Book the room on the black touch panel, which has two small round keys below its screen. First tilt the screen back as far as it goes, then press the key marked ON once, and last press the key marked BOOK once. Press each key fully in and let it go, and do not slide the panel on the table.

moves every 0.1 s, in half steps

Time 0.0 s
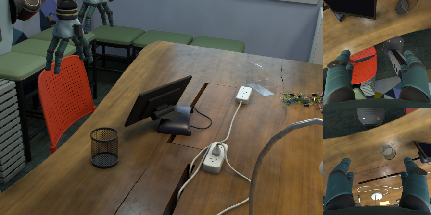C525 R436599534500600500559500581112t519434631i519566631m481566631r481434631e363539509 L444590612500600500441500419112t519566631i519434631m481434631r481566631e406547677

R496498499 L496498499
Lt500493503i500504502m500504502r500496502
Lt500467509i500512505m500512505r500488505
R496500501 Lt500439507i500540509m500540509r500460509
L496500501t500420493i500548508m500548508r500452508
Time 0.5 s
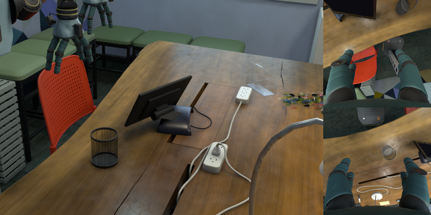C525 R436599534500600500559500581112t519434631i519566631m481566631r481434631e364539509 L444590612500600500441500419077t519539640i519445636m481445636r481555636e406547677

Lt500424476i500544504m500544504r500456504
Lt500452478i500529500m500529500r500471500
Lt500483490i500506500m500508500r500492500
Lt499490494i500512499m500501499r500499499
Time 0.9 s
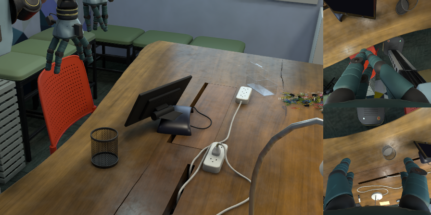C525 R436599534500600500559500581112t519434631i519566631m481566631r481434631e364539509 L444590612500600500441500419000t519480629i519469641m481487640r481513640e406547677

Lt496499498i500518495m500500495r500500495
Lt488510501i500518483m500503482r500497482
Lt486514501i500516469m500505470r500495470
Lt488515501i500513470m500500470r500500470
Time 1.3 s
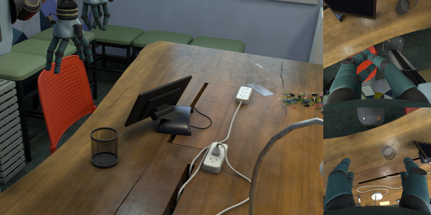C525 R436599534500600500559500581112t519434631i519566631m481566631r481434631e364539509 L444590612500600500441500419000t509488630i519480632m481490628r481510628e406547677

Li500506476
Lt496508501i500499490
Lt497503500i500497497m500498495r500502495
Lt498501500i500499497
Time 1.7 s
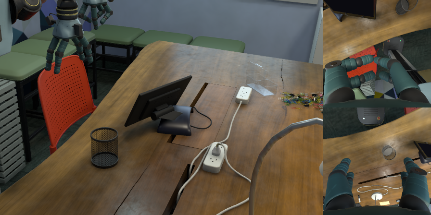C525 R436599534500600500559500581112t519434631i519566631m481566631r481434631e364539509 L444590612500600500441500419000t502500631i519485610m481488607r481512607e406547677

L504504501497500497500i500501496
L516512508492502491500t499500500
L535524516487504483500t499500501i500502497
L551538524481506476500i500501499
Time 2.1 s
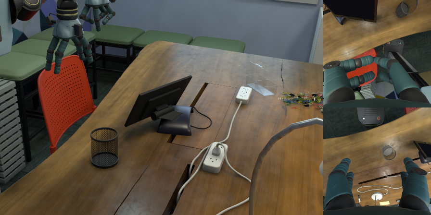C525 R436599534500600500559500581112t519434631i519566631m481566631r481434631e364539509 L446592612503600497441499420000t502500632i519486606m481488606r481512606e404549679

L562546528478506471500
L566550529477506469500
L568550530475506468500
L569550528475506468500
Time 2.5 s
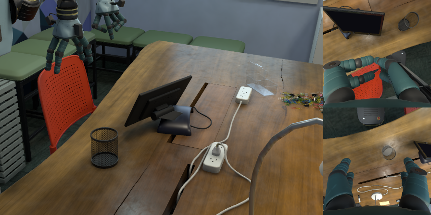C525 R436599534500600500559500581112t519434631i519566631m481566631r481434631e364539509 L459601617520596482437498422000t501500633i519487606m481488606r481512606e395551683

L571550528475506468500
L570552530476506466500
L566548529477506469500
L557542526478504471500
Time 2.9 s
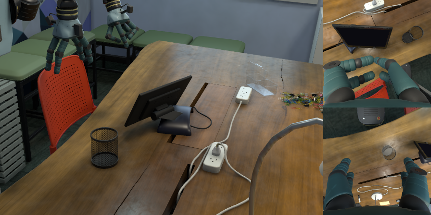C525 R436599534500600500559500581112t519434631i519566631m481566631r481434631e364539509 L472610622536587467434499425000t501500633i519487606m481488606r481512606e390554685

L546534520482504477500
L533524515489502483500
L520514509493502489500
L509506505496500492500
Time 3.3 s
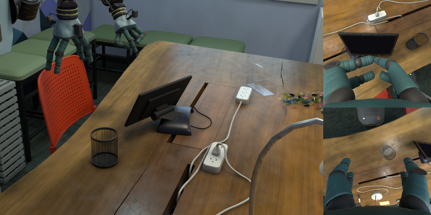C525 R436599534500600500559500581112t519434631i519566631m481566631r481434631e363539509 L479615625544580459432500427000t501500633i519487606m481488606r481512606e390557686

hold
hold
hold
hold
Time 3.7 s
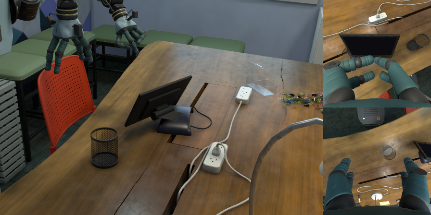C525 R436599534500600500559500581112t519434631i519566631m481566631r481434631e363539509 L480615625546579458432500426000t501500633i519487606m481488606r481512606e389557686

hold
hold
hold
L494498498
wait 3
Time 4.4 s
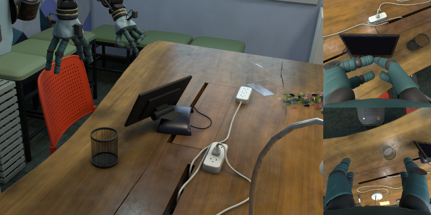C525 R436599534500600500559500581112t519434631i519566631m481566631r481434631e364539509 L480615625546579458432500426000t501500633i519487606m481488606r481512606e389557686

L511506498
L531516496
L558532490
L576544488
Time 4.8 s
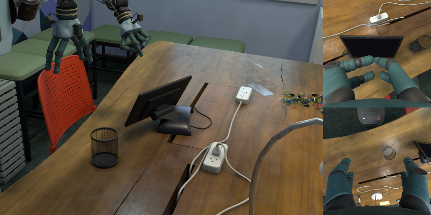C525 R436599534500600500559500581112t519434631i519566631m481566631r481434631e364539509 L486619624545579458432500427000t501500633i519487606m481488606r481512606e395559685

L587550486500500500500
L589552486
L580546487
L569540490
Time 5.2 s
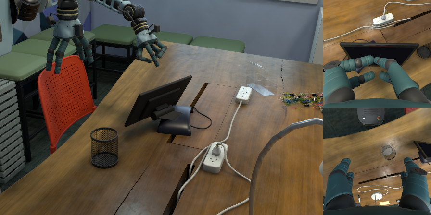C525 R436599534500600500559500581112t519434631i519566631m481566631r481434631e363539509 L502628622544579458432499427000t501500633i519487606m481488606r481512606e409566681

L551528492
L534518495
L518508496
L509504499
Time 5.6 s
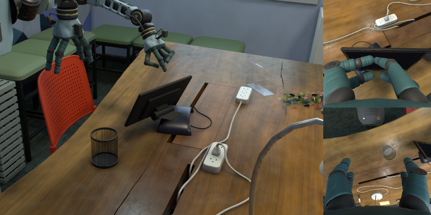C525 R436599534500600500559500581112t519434631i519566631m481566631r481434631e363539509 L509632621545579458432500427000t501500633i519487606m481488606r481512606e416571678

L503500499
hold
hold
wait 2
L510510489
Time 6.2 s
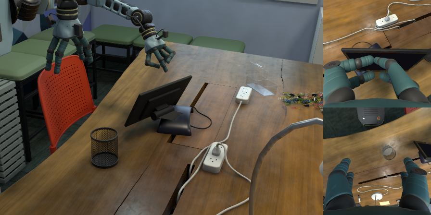C525 R436599534500600500559500581112t519434631i519566631m481566631r481434631e363539509 L509632621545579458432500427000t501500633i519487606m481488606r481512606e416571677

L522524478
L526532475
L520532477
L513528486
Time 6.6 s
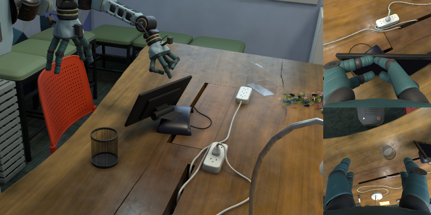C525 R436599534500600500559500581112t519434631i519566631m481566631r481434631e363539509 L513637618545579458432500427000t501500633i519487606m481488606r481512606e421575674

L508522488
L506518489
L506516487
L512520483
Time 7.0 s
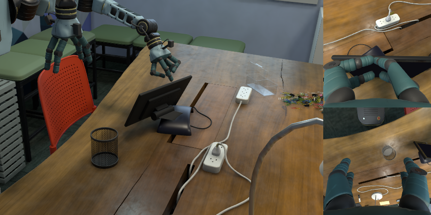C525 R435598534500600500559500581112t519434631i519566631m481566631r481434631e363539509 L515640616546578458432500427000t501497632i519487606m481488606r481512606e423577672

L522524480
L530528474t500503501
L536532470
L539536467t500506502
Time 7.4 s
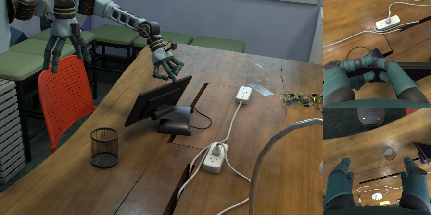C525 R435598534500600500559500581112t519434631i519566631m481566631r481434631e364539509 L519643612545579458432500427000t502496631i519487606m481488606r481512606e427581668

L534532469t499507502
L521514476
L515518474t500501500m500497504r500502502
L518528472r500503503
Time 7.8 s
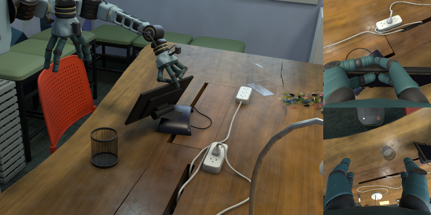C525 R434598535500600500559500581112t519434631i519566631m481566631r481434631e364539509 L521644611545579458432500426000t501501632i519487606m481490602r481510602e430584664

L522538472t500499500m500496505
L521542476r500503504
L517540481m500495506r500504504
L512532489m500494507r500505505
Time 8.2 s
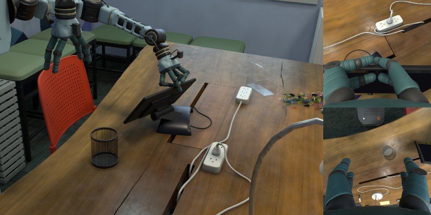C525 R435598534500600500559500581112t519434631i519566631m481566631r481434631e364539509 L523647608545579458432500426000t502500632i519487606m481491602r481510602e432586661

hold
L507526492m500493508r500506506
Lm500492508r500507507
Lt498499499m500491509
L508524490r500508508
L510524489m500490510r500509508
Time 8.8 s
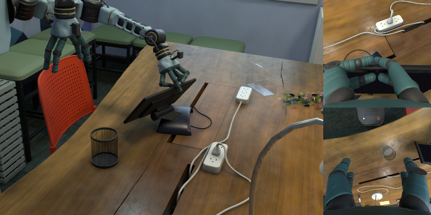C525 R435598534500600500559500581112t519434631i519566631m481566631r481434631e364539509 L524648608545579459433500426000t502500633i519487606m481491602r481510602e432586661

L511526487m500489510r500509509
L513526486r500510509
L516526484m500488511
Lt498499499m500487511r500511510
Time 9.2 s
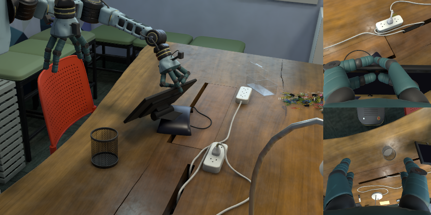C525 R434598535500600500559500581112t519434631i519566631m481566631r481434631e364539509 L524648608545579459432500426000t502500633i519487606m481490602r481510602e433587660

Lm500486512r500512510
Lr500513511
Lm500485513
Lt498499498m500484513r500514512
L510524491r500515512
L513526487m500483514
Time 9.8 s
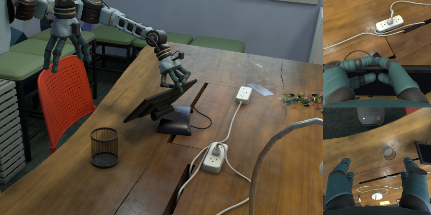C525 R434598534500600500559500581112t519434631i519566631m481566631r481434631e364539509 L525648607545579459433500426000t502500632i519487606m481490602r481510602e433587660

L517528482t498498498m500482514r500516513
L520530477m500481514r500517513
L523530476
L524532474t497498498m500480515r500518514
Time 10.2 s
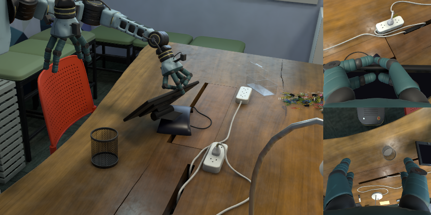C525 R435598534500600500559500581112t519434631i519566631m481566631r481434631e364539509 L527649605545579459433500426000t501500632i519487606m481490602r481510602e434588657

L524532474m500479515r500519514
L523532476
L520530477m500479514r500519514
L518528479t497497498r500519514
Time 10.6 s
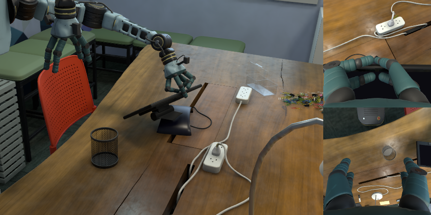C525 R435598534500600500559500581112t519434631i519566631m481566631r481434631e364539509 L529651603545580459432500426000t501501633i519487606m481489603r481511603e436590653

L517528481
L515528482t498496498m500480513
L514526484m500480513r500519513
Lm500480513r500520513
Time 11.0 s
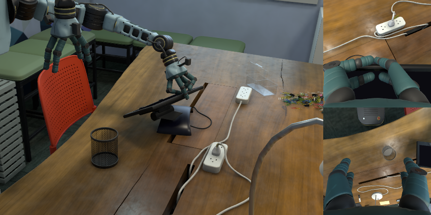C525 R434598534500600500559500581112t519434631i519566631m481566631r481434631e364539509 L530652602545580459432500426000t501500633i519487606m481488603r481511603e437591650

hold
Lt498496497m500481513
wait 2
L501502496t498496497
L492480506m500482513
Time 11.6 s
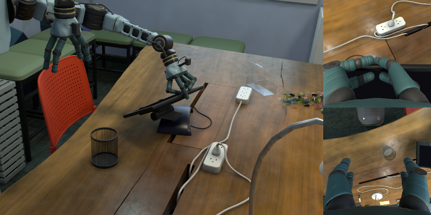C525 R435598534500600500559500581112t519434631i519566631m481566631r481434631e364539509 L530651602545580459432500426000t501500632i519487606m481486605r481513605e437591650

L482458515m500483512r500518512
L468444525t498497498m500485509r500516509
L443450531m500497503r500501501
L415468538t499502501m500510495r500489493
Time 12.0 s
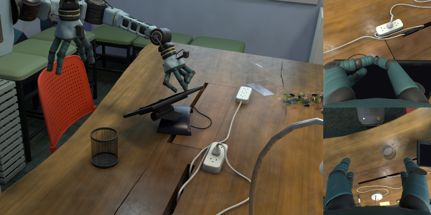C525 R437599534499600500559500581112t519434631i519566631m481566631r481434631e364539509 L527644605545579459432500426000t501496631i519487606m481470617r481531617e433585660

L394498538t500503501m500513492r500485490
L388520536t500503501m500513492r500487491
R499502496 L388538529m500508495r500491494
L390548526m500506495
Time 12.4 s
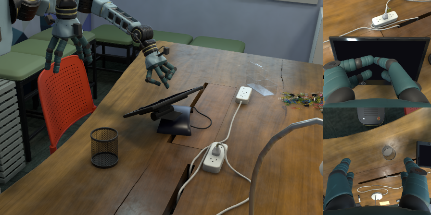C525 R436598534500600500559500581112t519434631i519566631m481566631r481434631e363539509 L509646611546578459433501426000t501499632i519487606m481483609r481516607e422577673

L388554525m500504496
L388554525e457468532
L397552522
L411546518
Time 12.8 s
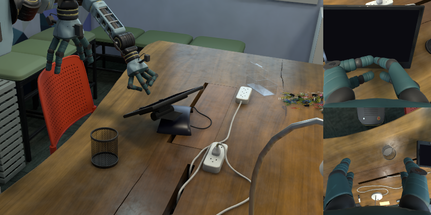C525 R436599534500600500559500581112t519434631i519566631m481566631r481434631e364539509 L491656616546578458432501426000t501499632i519487606m481487606r481513606e414571679

L433538511
L453528507
L472516501
L483510500
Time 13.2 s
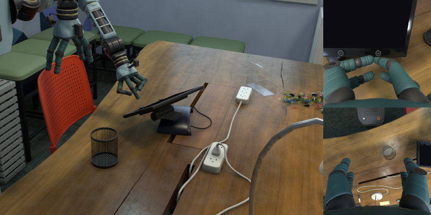C525 R436599534500600500559500581112t519434631i519566631m481566631r481434631e364539509 L482661617545579458432500427000t501499632i519487606m481487605r481513606e412569680

hold
R494498500
hold
hold
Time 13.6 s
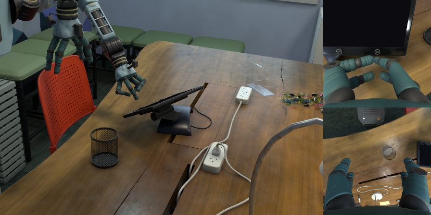C525 R436599534500600500559500581112t519434631i519566631m481566631r481434631e363539509 L481662617545579458432500427000t501499632i519487606m481487605r481513606e412569680

hold
L506512489
L515524480
L519528477
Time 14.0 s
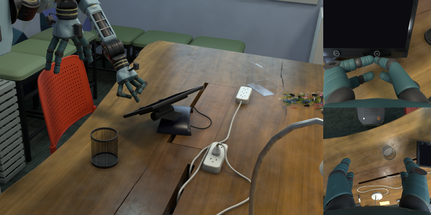C525 R436599534500600500559500581112t519434631i519566631m481566631r481434631e363539509 L483664615545579458432500427000t501499632i519487606m481487605r481513606e414571679

L517524481
L514518484
L511514487
L503508491
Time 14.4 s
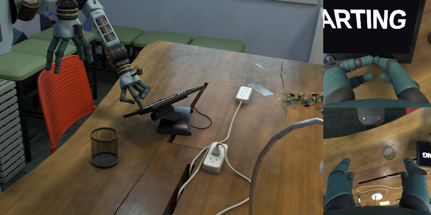C525 R436599534500600500559500581112t519434631i519566631m481566631r481434631e363539509 L485668613545579458432500427000t501499632i519487606m481487605r481513606e418575677

L499502497
L492494504t500501501
L487482514
R498500499 L491470533t500502501
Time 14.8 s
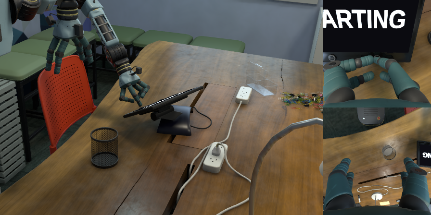C525 R436599534499600500559500581112t519434631i519566631m481566631r481434631e364539509 L485666614545579458432500427000t501499632i519487606m481487605r481513606e417574677

L504462550t500501500
L528470571
L553480586
L566492586
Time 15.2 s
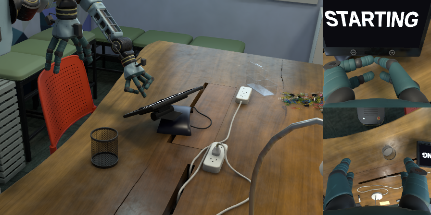C525 R436598534500600500559500581112t519434631i519566631m481566631r481434631e363539509 L490662627545579459432500426000t501500632i519487606m481487605r481513606e414570679

L567498576
L553500556
L537500540
L519498524
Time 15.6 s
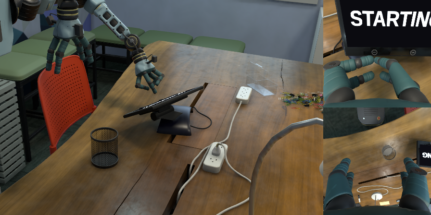C525 R436599534500600500559500581112t519434631i519566631m481566631r481434631e363539508 L500662637545579458432500427000t501500632i519487606m481487605r481513606e415573678

hold
hold
hold
hold
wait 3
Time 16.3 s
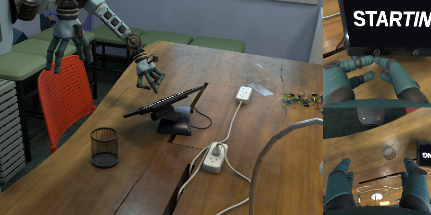C525 R436599534500600500559500581112t519434631i519566631m481566631r481434631e363539509 L501662638545579458432500427000t501500632i519487606m481487605r481513606e415574678

L496498499
hold
hold
hold
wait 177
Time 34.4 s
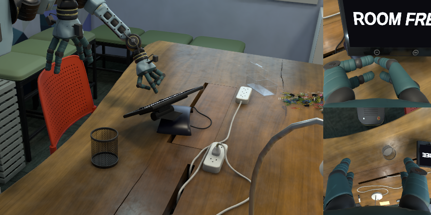C525 R436599534500600500559500581112t519434631i519566631m481566631r481434631e363539508 L500662638545579458432500427000t501500632i519487606m481487605r481513606e415574678

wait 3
L505508491
L513518486
L517524481
L517522482
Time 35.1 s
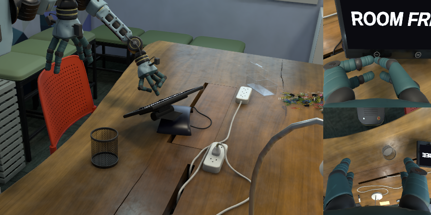C525 R436599534500600500559500581112t519434631i519566631m481566631r481434631e363539508 L503665636545579458432500427000t501500632i519487606m481487605r481513606e418576676

L512518483
L511514487
hold
hold
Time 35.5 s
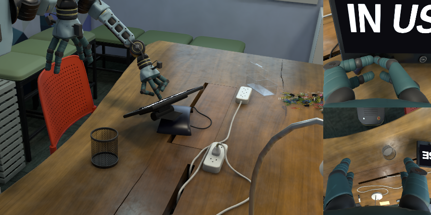C525 R436599534500600500559500581112t519434631i519566631m481566631r481434631e363539508 L505668634545579458432500427000t501500632i519487606m481487605r481513606e421578674

L492492504
L485482512
L476466519
L471452524
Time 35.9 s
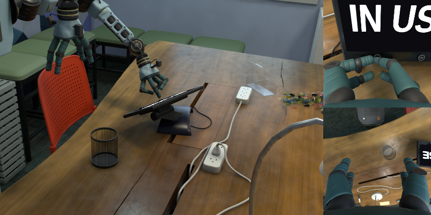C525 R437599534499600500559500581112t519434631i519566631m481566631r481434631e363539509 L503666635545579458432500427000t501500632i519487606m481487605r481513606e418576676

L465436528
L459424533
L458420536
L457420538e437464529
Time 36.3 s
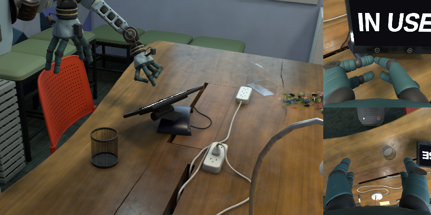C525 R436599534500600500559500581112t519434631i519566631m481566631r481434631e363539508 L498656640546579459432500426000t501500632i519487606m481487605r481513606e409569681

L460428535
L464436530
L471450522
L478464516
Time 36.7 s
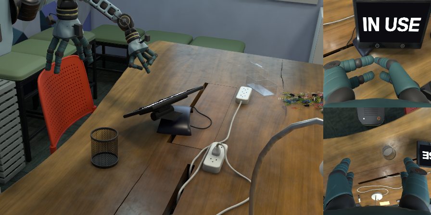C525 R436599534500600500559500581112t519434631i519566631m481566631r481434631e363539509 L491644646546579459432500426000t501500632i519487606m481487605r481513606e399563685

L487480508
hold
hold
hold
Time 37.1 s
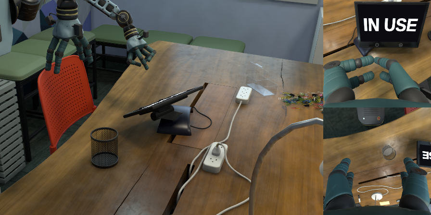C525 R436599534500600500559500581112t519434631i519566631m481566631r481434631e363539509 L490640648545579458432500426000t501500632i519487606m481487605r481513606e397562685

hold
hold
Lt502509503i500495508m500495508r500505508
Lt507529507i500479522m500479522r500521522
Lt511550504i500459526m500459526r500541526
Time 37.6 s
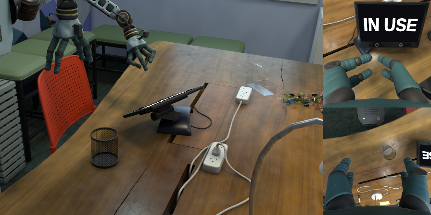C525 R436599534500600500559500581112t519434631i519566631m481566631r481434631e363539509 L490640648545579458432500427022t505516637i519478619m481478618r481522619e397562685

Lt514551498i500453518m500453518r500548518
Lt510537494r500536507
Lt505523493i500480500m500480500
Lt503511496i500491499m500491499r500508499
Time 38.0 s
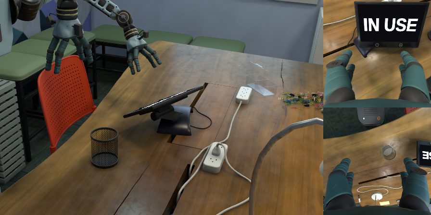C525 R436599534500600500559500581112t519434631i519566631m481566631r481434631e363539509 L490640648545579458432500427110t516562633i519436631m481437631r481564631e397562685

Lt502506498
Lt502502499
hold
hold
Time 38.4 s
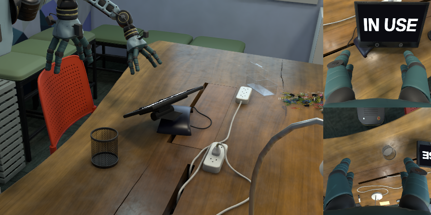C525 R436599534500600500559500581112t519434631i519566631m481566631r481434631e363539509 L490640648545579458432500427112t518566631i519434631m481434631r481566631e397562685

hold
hold
hold
hold
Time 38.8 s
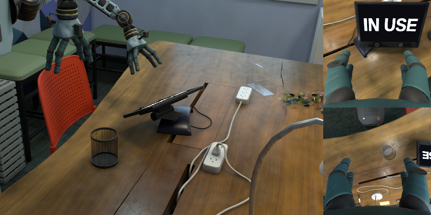C525 R436599534500600500559500581112t519434631i519566631m481566631r481434631e363539509 L490640648545579458432500427112t518566631i519434631m481434631r481566631e397562685

done
